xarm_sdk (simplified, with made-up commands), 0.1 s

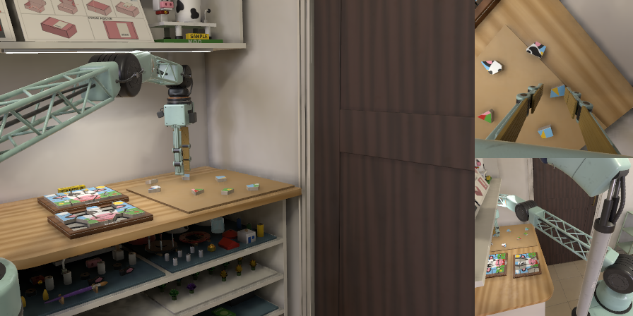R 928 653 58, 0 0 -100, 80 61 0, 60. Base. Camera -63 -884 425, 62 76 -18, 77 -64 -3
arm.set_servo_cartesian([927.8, 653.1, 58.0, 179.8, 0.1, 127.3])
arm.set_gripper_position(291)
base.move(0.0, 0.0, 0.0)

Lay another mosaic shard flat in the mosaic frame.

arm.set_servo_cartesian([927.7, 653.2, 58.1, 179.8, 0.0, 127.4])
base.move(4.1, 0.0, 0.0)
